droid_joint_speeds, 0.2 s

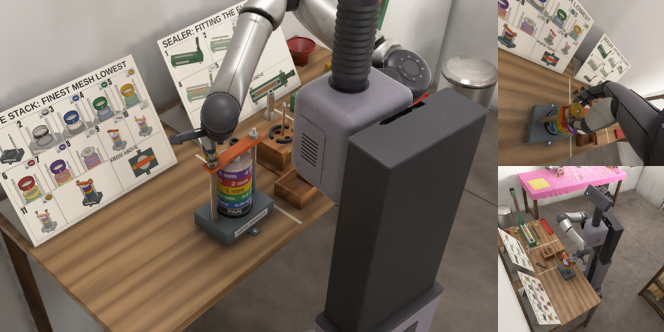R joints 120 -13 78 117 92 94 -27, 283 135 233, 0 0 -100, 88 -47 -1, 23, tips 12 21 104, 20 55 105, 5 57 105, -8 35 47. Torso joints 818. Base. Camera -546 670 1054, 60 -46 -65, -61 -80 1

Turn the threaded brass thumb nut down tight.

[-0.16, -0.25, -0.11, -0.82, 0.96, 0.35, 1.23, 0.90, 0.000, 0.000, 0.000, 0.000, 0.000, 0.000, 0.000, 0.000, 0.000, 0.000, 0.000, 0.000, 0.000, 0.000, 0.000, 0.00]
